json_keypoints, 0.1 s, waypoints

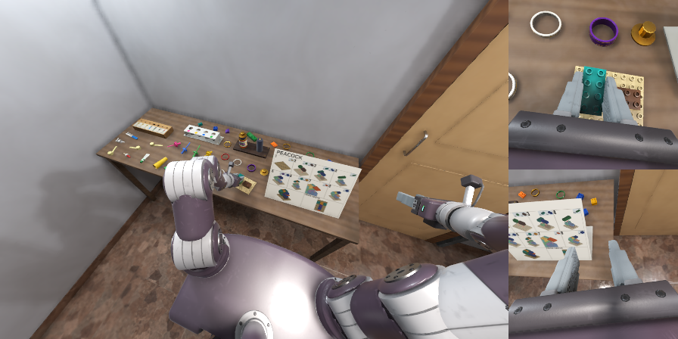R 412 -358 418, 70 12 -70, 18 -98 0, 43. L 521 305 53, 70 -13 -70, -19 -98 -1, 30. Base. Camera 11 25 904, 56 20 -80, 34 -94 0
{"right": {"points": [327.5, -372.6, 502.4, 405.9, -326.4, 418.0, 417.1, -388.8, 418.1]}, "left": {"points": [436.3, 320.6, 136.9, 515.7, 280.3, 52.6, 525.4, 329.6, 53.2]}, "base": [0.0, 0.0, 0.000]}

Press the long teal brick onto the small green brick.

{"right": {"points": [326.2, -372.9, 502.8, 404.6, -326.9, 418.3, 415.8, -389.3, 418.5]}, "left": {"points": [436.9, 319.4, 126.1, 517.1, 283.9, 41.8, 525.0, 323.5, 42.3]}, "base": [-0.4, -0.9, 0.001]}
